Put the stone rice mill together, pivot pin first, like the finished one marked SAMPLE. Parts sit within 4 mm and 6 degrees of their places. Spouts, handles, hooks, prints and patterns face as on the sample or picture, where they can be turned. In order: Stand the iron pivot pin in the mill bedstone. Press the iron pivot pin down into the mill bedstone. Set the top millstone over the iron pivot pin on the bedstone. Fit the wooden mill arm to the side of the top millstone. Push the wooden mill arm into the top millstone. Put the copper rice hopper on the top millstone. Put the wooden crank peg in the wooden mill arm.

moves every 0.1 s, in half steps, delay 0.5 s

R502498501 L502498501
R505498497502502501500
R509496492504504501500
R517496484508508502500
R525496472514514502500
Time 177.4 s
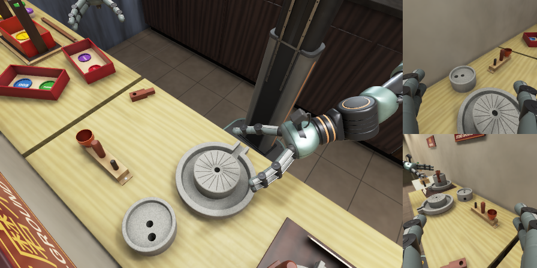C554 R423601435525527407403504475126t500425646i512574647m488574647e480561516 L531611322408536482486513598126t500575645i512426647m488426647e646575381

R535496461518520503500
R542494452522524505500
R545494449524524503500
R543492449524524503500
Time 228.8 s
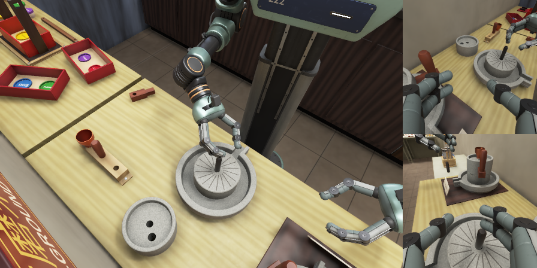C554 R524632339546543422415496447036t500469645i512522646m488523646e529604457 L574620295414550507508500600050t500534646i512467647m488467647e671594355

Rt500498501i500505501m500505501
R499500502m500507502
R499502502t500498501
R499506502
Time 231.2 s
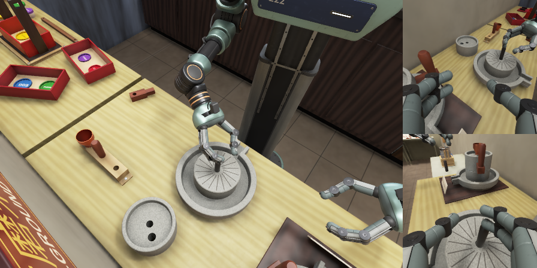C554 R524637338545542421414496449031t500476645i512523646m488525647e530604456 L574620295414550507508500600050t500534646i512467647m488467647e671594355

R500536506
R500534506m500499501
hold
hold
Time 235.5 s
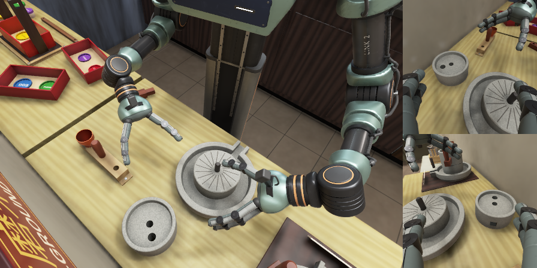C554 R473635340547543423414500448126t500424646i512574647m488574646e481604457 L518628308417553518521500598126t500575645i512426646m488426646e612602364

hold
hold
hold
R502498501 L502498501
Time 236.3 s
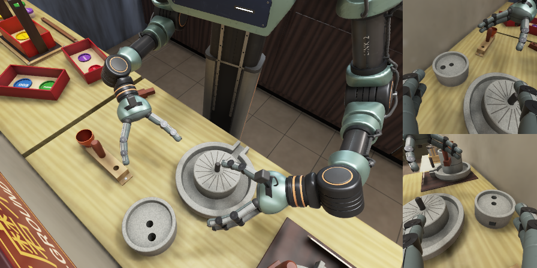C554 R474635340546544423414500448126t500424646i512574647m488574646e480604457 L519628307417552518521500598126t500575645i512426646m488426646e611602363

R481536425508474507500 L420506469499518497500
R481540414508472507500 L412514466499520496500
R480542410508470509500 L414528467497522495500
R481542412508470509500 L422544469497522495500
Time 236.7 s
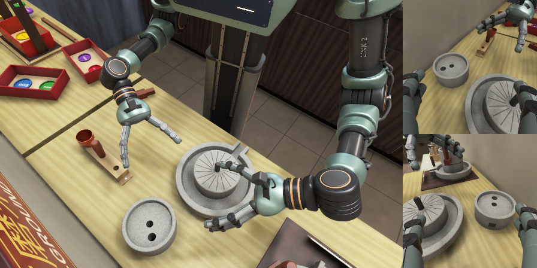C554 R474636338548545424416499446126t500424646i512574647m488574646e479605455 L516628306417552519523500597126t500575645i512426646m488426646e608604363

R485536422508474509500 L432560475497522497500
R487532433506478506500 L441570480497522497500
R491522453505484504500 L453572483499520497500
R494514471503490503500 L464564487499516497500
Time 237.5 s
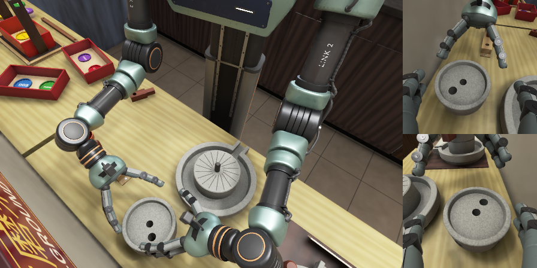C554 R467652306567556451441500419126t500424646i512574647m488574646e461612410 L486644295428556541550500587126t500575645i512426646m488426646e563607345

L502500501500500500500
hold
hold
hold
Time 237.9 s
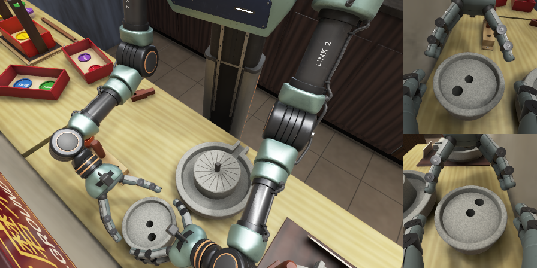C554 R466653304568557454443500418126t500424646i512574647m488574646e459611404 L482653293432557546556500583126t500575645i512426646m488426646e555602337

Lt500504498i500495498m500496498
Lt500514492i500486493m500486493
Lt500522485i500477486m500477486
L501498503t500522483i500477484m500477484
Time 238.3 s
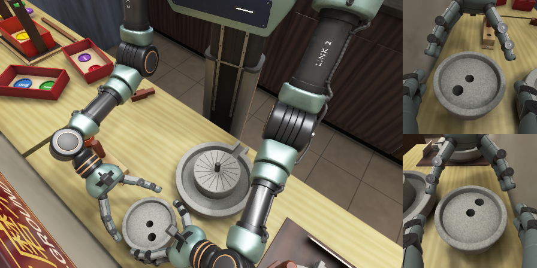C554 R466653304568557453443500418126t500424646i512574647m488574646e459611403 L482653293432557546556500583126t500575645i512426646m488426646e554602337

Li500484488m500484488
Lt500507493
hold
hold
hold
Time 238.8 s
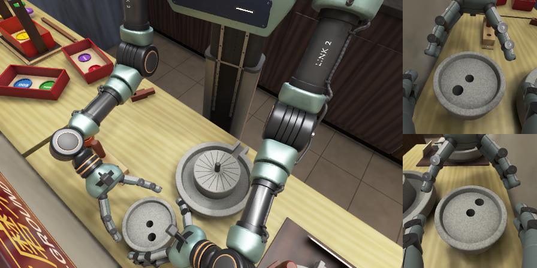C554 R466653304568557453443500418126t500424646i512574647m488574646e459611404 L482653293432557546556500583126t500587638i512414640m488414640e554602337

Rt500496497i500504497m500505498
Rt500487491i500514492m500514493
Rt500479485i500523486m500523487
Rt500478483i500524485m500523485
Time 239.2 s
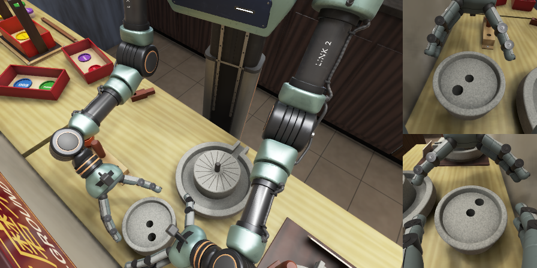C554 R466653304568557453443500418126t500424646i512574647m488574646e459611404 L482653293432557546556500583126t500602626i512400630m488398629e554602337

Ri500516488m500516488
hold
Rt500497497
hold
Rt500504504i500496503m500495503 L499500502t500496504i500505503m500505503
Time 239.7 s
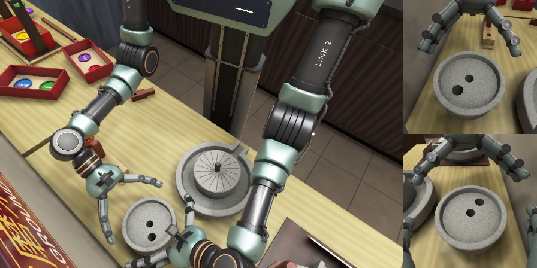C554 R466653304568557453443500418126t500413638i512586640m488587640e459611404 L482653293432557546556500583126t500602626i512400630m488398629e554602337

R502510501t500512510i500487508m500487508 L499510504t500488510i500513508m500513508
R504526499500498500500t500512510i500487508m500487508 L496524507t500488510i500513508m500513508
R509544497t500513510i500488507m500488508 L491544508t500488510i500512508m500512508
R511556493t500512508i500490507m500489507 L489556509t500489508i500512508m500512508
R510548495t500512508i500488508m500488508 L491548508t500488508i500512508m500512508
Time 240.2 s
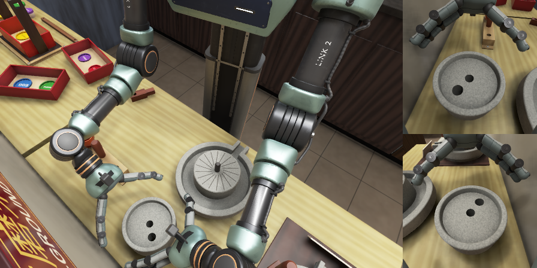C554 R466653304568557453443500418126t500398626i512601629m488602629e459611404 L482653293432557546556500583126t500602626i512400630m488398629e554602337

R508532496499500502500t500511506i500489507m500488507 L494532506t500487507i500512506m500512507
R504512499t500510504i500488505m500489505 L496512505t500489505i500512504m500512505
Rt500508502i500488503m500488503 Lt500491502i500512502m500512502
R501498503t500505501i500496501m500489501 Lt500500499i500498500m500512501
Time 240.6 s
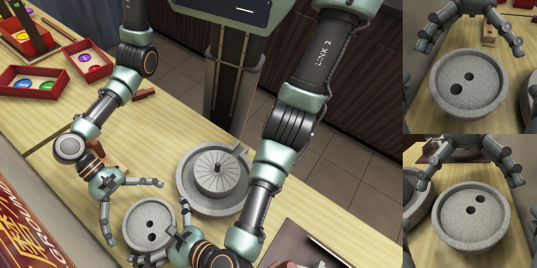C554 R467658303568557454444500417126t500410636i512589637m488589637e459610402 L481658294432557546556500583126t500590636i512412638m488411637e553601336

Rt500493497m500493501 Lt500499500i500508503m500504501
Rt500508503i500487504m500491503 Lt500484506i500519506m500513505
Rt500524507i500476506m500481505 Lt500467508i500530506m500524506
Rt500536508i500467506m500470506 Lt500462507i500531505m500528505
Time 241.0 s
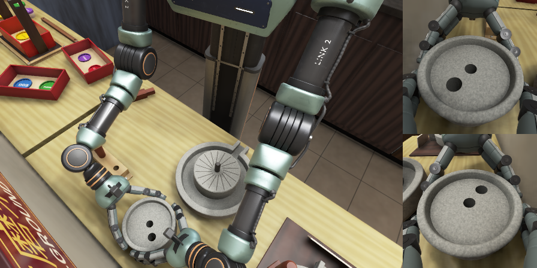C554 R469666302568557454444500417126t500424644i512576645m488575645e459610400 L479666295432557546556500583126t500576645i512425645m488425646e551599333

Rt500535507m500470505 Lt500458507i500534503m500531503
Rt500540507i500464503m500466502 Lt500458507
Rt500541507
Rm500468501 L499498504500500500500t500457507m500529503
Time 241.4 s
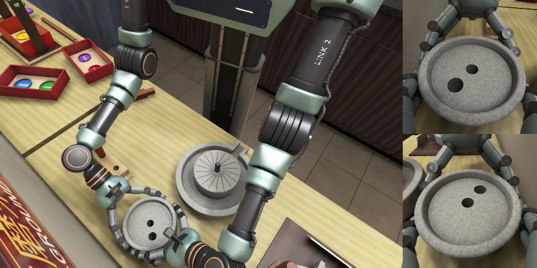C554 R469666302568557454444500417126t500423643i512572646m488569646e459610399 L479666295432557546556500583126t500577644i512428646m488431647e551599333

R506496500 L496496505
R509494499 L494494506
R509488499 L491488508
R511480499 L491480508
R511468497 L491468508
R509458497 L492456506
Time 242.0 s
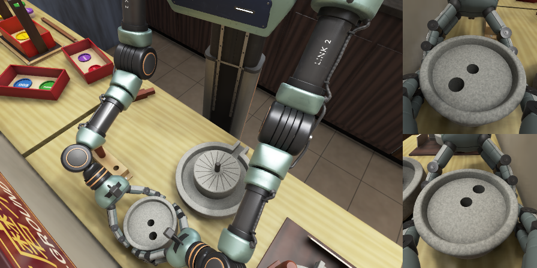C554 R468666302568558454444500417126t500424645i512569647m488565647e458610399 L479666295433557547557500582126t500576645i512430646m488433647e551598333

R509448497 L491446508
R509438497499498497500 L489438507501496503500
R508426494 L490426505
R508420494498498499500 L490420505501494503500
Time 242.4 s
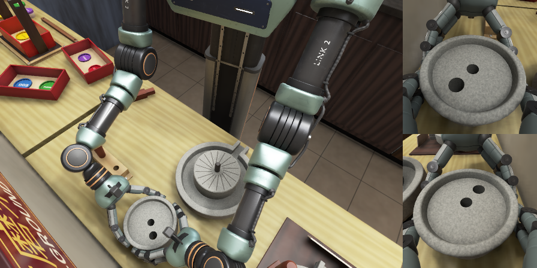C554 R468665302568558455444500417126t500424644i512569647m488565647e459610400 L479666295433558547557499582126t500576645i512430646m488433647e551600334

R508414494498498499500 L490412505
R508414494499496497500 L489414507499494502500
R508412494497496497500 L488412505
R508414494 L490412505501494504500
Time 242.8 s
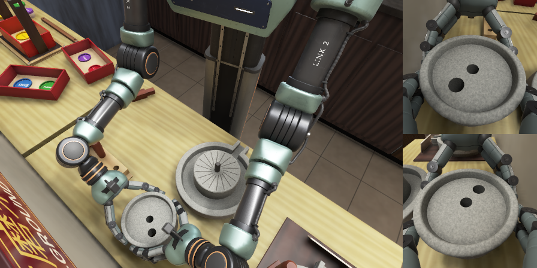C554 R469657302568558455445500417126t500424644i512569646m488565647e460610401 L479657295433558546556500583126t500576645i512430646m488433647e552602338

R508410494499496497500 L490410505501494504500
R510412495499496497500 L489412507501494503500
R509420497 L489420507501494503500
R509432497497498497500 L489432507
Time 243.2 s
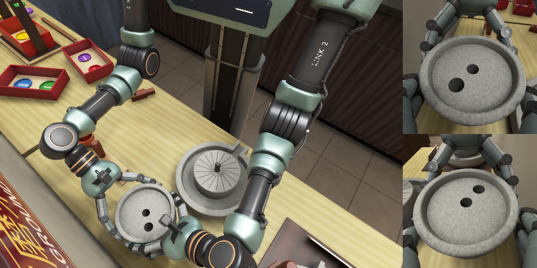C554 R468643302569559457447500415126t500424644i512569646m488565647e460610400 L479643295432559544554500584126t500576645i512430646m488433647e554604342

R509448497 L490446505i500531504m500528503
R509462497 L490460505
R511476497498500499500
hold
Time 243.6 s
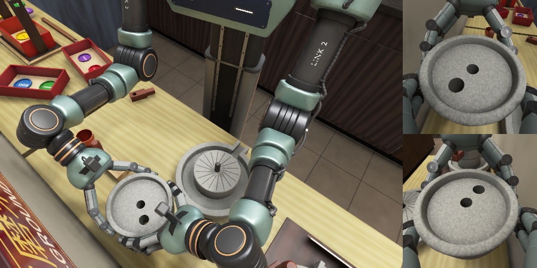C554 R468627301570559460450500413126t500424644i512569646m488565647e459609396 L479627295431559542552499586126t500576645i512430646m488433647e553604342

hold
hold
B499500501
B492500505
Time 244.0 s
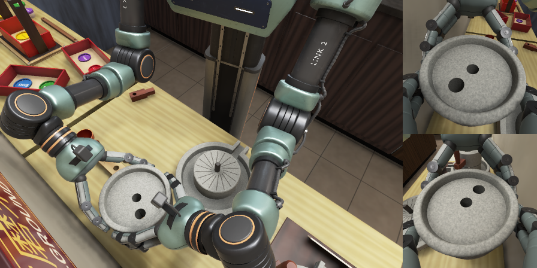C554 R468618301571558460451500413126t500424644i512569646m488565647e458607394 L479618295430559541551499586126t500576645i512430646m488433647e553604341

B480500514
L493486510499498504500 B465499525
B452498535
B441498543
B437498546
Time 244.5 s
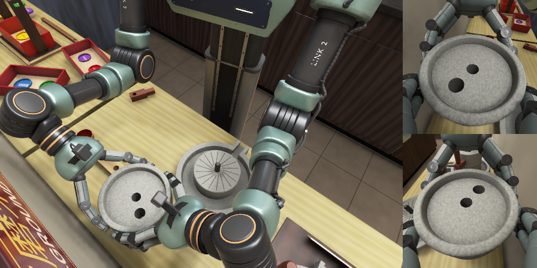C554 R468617301571559461451500413126t500424644i512569646m488565647e458607393 L479618295430558541550499586126t500576645i512430646m488433647e553604341

B434498548
B438497545
B444498541
B456498533
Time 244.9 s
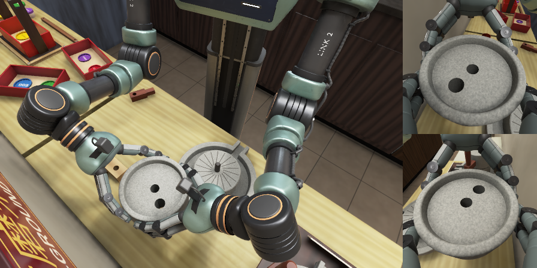C554 R476618306573559464456501410126t500424644i512569646m488565647e465607401 L488618300428558538546499589126t500576645i512430646m488433647e562604355

B468499524
B483499514
hold
hold
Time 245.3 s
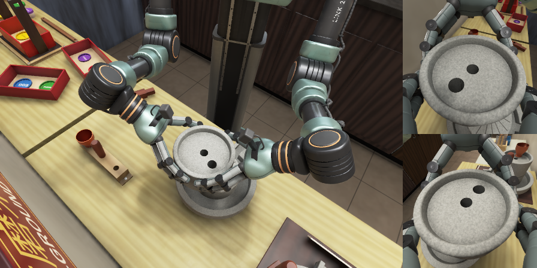C554 R504617329577559475469500405126t500424644i512569646m488565647e476607417 L516617325423558527533500595126t500576645i512430646m488433647e579604384

hold
L488488505499498502500
hold
hold
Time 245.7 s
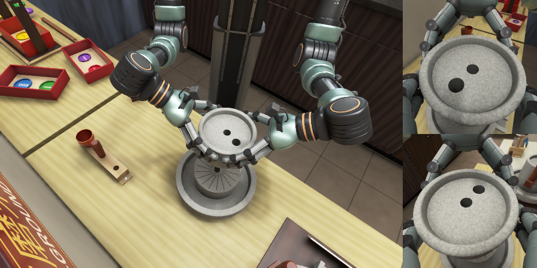C554 R515617341579559481476500403126t500424644i512569646m488565647e481607426 L528617338421558521526500597126t500576645i512430646m488433647e586604401

hold
hold
Rt500541507 Lt500456507
L489490501
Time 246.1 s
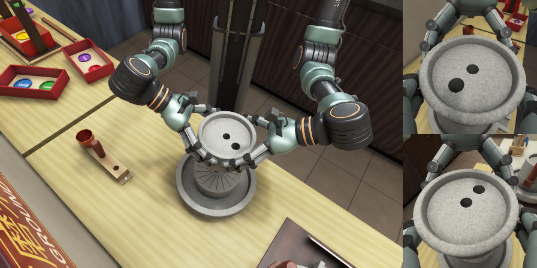C554 R515618338579559481476500403126t500424644i512569646m488565647e481607426 L527618335422558521526499597126t500576645i512430646m488433647e586604401

hold
R510494501499498497500 L490492505499496504500
R509500499499496497500 L489500503499492504500
R507512492499490497500 L485510500499486502500
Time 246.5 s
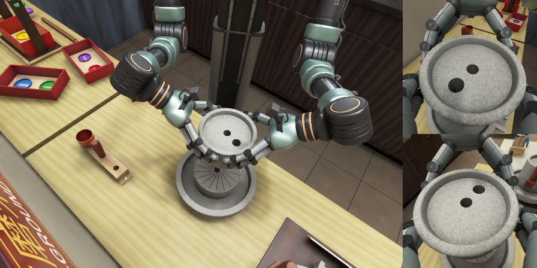C554 R515617340579559481476500403126t500424644i512569646m488565647e481607426 L528617337422559521525500597126t500576645i512430646m488433647e586604401

R506520487499486497500 L486518498499482502500
R505526485499482497500 L484526497499478502500
R505530485499480497500 L484530497499476504500
R504528487499480497500 L484528497499478504500
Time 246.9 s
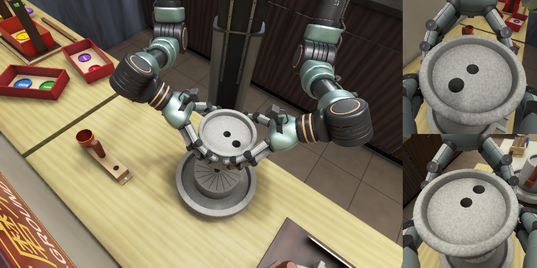C554 R515617340579559481476500403126t500424644i512569646m488565647e481607426 L528618337422558521525499597126t500576645i512430646m488433647e586604401

R507522490499484497500 L484522497499480502500
R509514492499488497500 L486512498497484501500
R509506497499492497500 L488504498
L489496501499494504500
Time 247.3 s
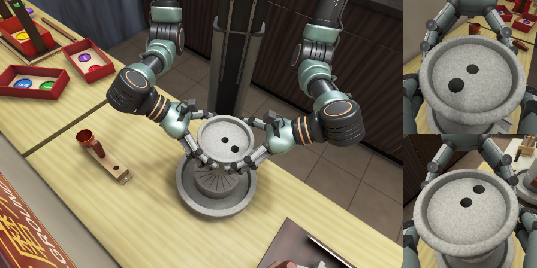C554 R514623337580558489487500401126t500424644i512569646m488565647e479605421 L527623336420559513515499599126t500576645i512430646m488433647e587606406

hold
hold
L490488499497498501500
L490488499
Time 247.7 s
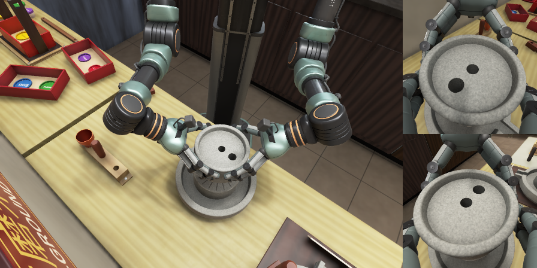C554 R513630335581558500499501400126t500424644i512569646m488565647e476601414 L526630335419559503503499600126t500576645i512430646m488433647e586608411

Lt500455507i500530504m500527503
hold
R511492504 L489490501
R512496502 L490492499
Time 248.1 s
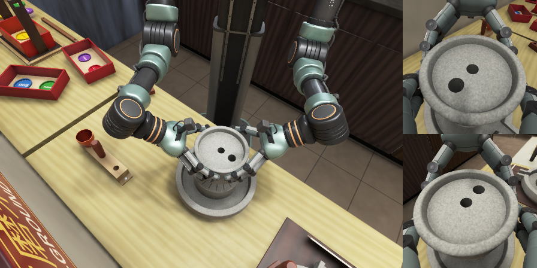C554 R513631334581558501501500400126t500424644i512569646m488565647e476601413 L526631335419558501501499600126t500576645i512430646m488433647e586609412

R512500502 L490498499497498501500
R510502501499500496500 L488500498
R510506501 L488504498
R510508501 L488506498497498501500
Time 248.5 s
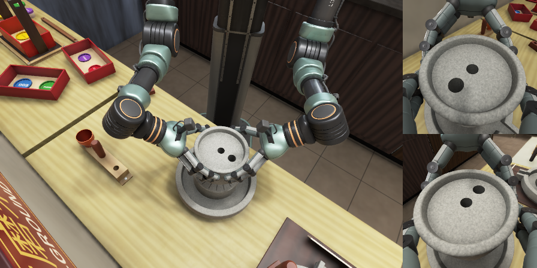C554 R513631334581558501501500400126t500424644i512569646m488565647e476601413 L526631335419559501501499600126t500576645i512429646m488432647e586608412

R511512504 L490510499
R513514504499502497500 L489512501
R513520504 L491518501
R513524504 L492522500
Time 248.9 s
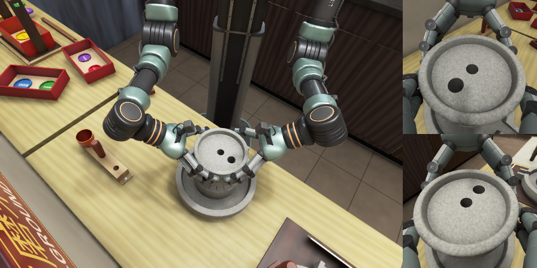C554 R512632334582558501501500400126t500424644i512569646m488565647e476600413 L525633334419559501501500600126t500575645i512429646m488432647e586608412

R511526504 L490524499
R512522502 L490520499
R512516502 L490516499
R512510502 L490510497
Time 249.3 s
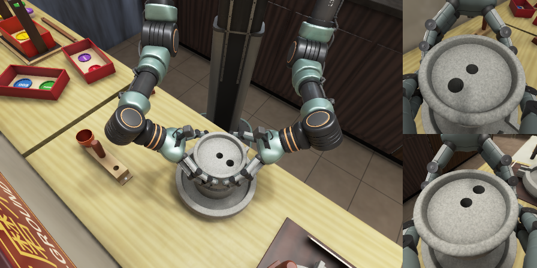C554 R512636334582557500501500400126t500424644i512569646m488565647e476600413 L525636334420559501501500600126t500575645i512429646m488432647e586609412

R510506501 L490504497
R510504501 L489502496
hold
hold
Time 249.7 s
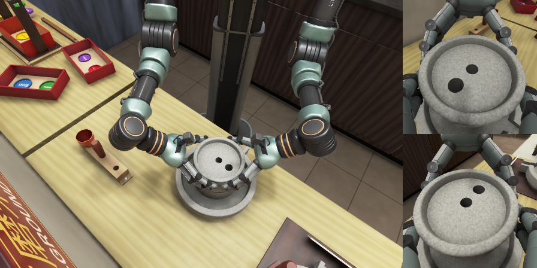C554 R512644334582557500501500400126t500424644i512569646m488565647e475600413 L525644335420559501502500600126t500575645i512429646m488432647e586609413

hold
L490502499
R512502502 L490500499
R511500504t500540507i500465503
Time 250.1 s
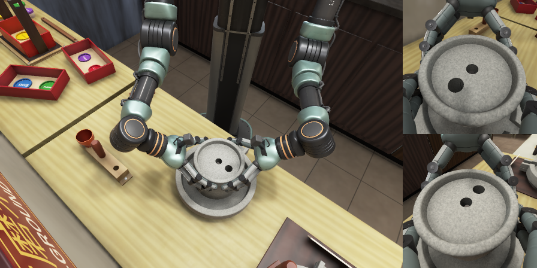C554 R513645334582557500500500400126t500423644i512569646m488565647e475599412 L525645335419559501502500600126t500576645i512429646m488432647e587608412

R513500506 L491498501
hold
R513498506
L491496501
R513498506
hold
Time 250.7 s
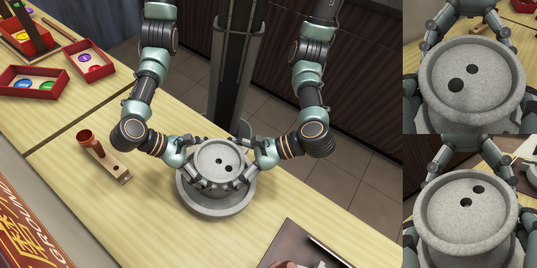C554 R513645334582557500500500400126t500423644i512568646m488565647e475600412 L525645335419559501502500600126t500576645i512429646m488432647e587608412

hold
L491496503
R513498506
R513496506 L491494503
R512496508 Lt500454506
R514494509 L492492504
